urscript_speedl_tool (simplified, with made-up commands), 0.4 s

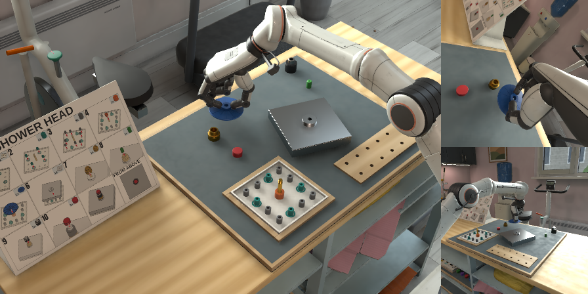R 15 1086 1283, 1 100 1, -100 1 6, 8, tips 25 44 155, 25 86 156, 9 61 94, -14 57 84, -30 57 76. Base. Camera 2008, 0 69 72, 100 0 0

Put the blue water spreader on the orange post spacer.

speedl(in_tool([0.177, -0.096, -0.104, 0.00, 0.00, 0.00]), a=5)
rq_move(255)
set_thumb([0.000, 0.000, 0.000])
set_index([0.000, 0.000, 0.000])
set_middle([0.000, 0.005, -0.010])
set_ring([0.000, 0.002, -0.007])
set_little([-0.002, 0.004, -0.007])
set_base([0.000, 0.000, 0.000])
